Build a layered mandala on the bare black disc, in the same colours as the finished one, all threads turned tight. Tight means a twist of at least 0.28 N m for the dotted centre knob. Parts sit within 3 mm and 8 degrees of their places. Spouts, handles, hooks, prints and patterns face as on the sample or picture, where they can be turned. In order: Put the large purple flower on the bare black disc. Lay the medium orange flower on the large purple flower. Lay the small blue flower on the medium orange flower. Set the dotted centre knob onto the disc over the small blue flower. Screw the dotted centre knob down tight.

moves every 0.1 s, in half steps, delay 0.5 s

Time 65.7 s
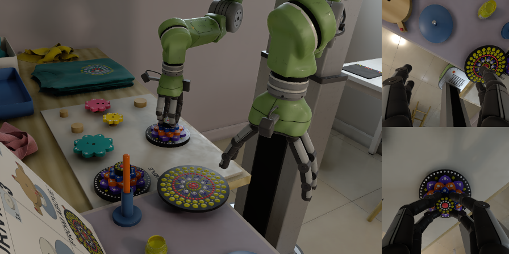C528 R491623488500600500531500595013t520486644i518515645m482514645r482485645e530557554 L539588378500600500413500549126t518574647i518426647m482426647r482574647e569536448

R500516500500610500500
R500518500502608499500
R499520503502608499500
R499520503502610499500
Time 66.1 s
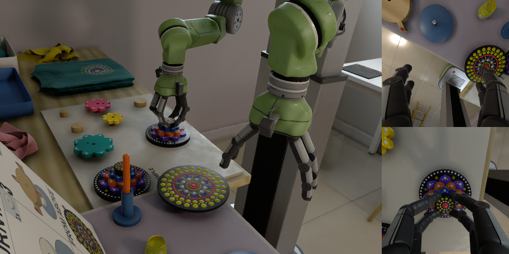C528 R491623487500600500589500546013t520486644i518515645m482514645r482485645e529558554 L539588378500600500413500549126t518574647i518426647m482426647r482574647e569536448

R499522503502610499500
R499524503499610498500
R499526503499610498500
R499526503501600497500
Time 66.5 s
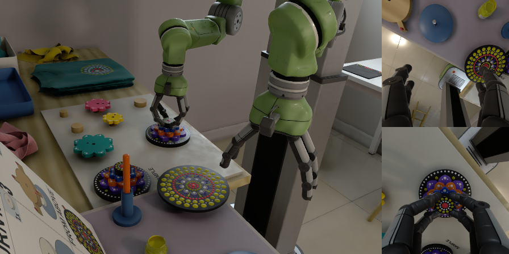C528 R491623487500600500596500471013t520486644i518515645m482514645r482485645e529559554 L539588378500600500413500549126t518574647i518426647m482426647r482574647e569536448

R499528503501590497500
R500528504501580497500
R500528504501570497500
R500528504503560497500
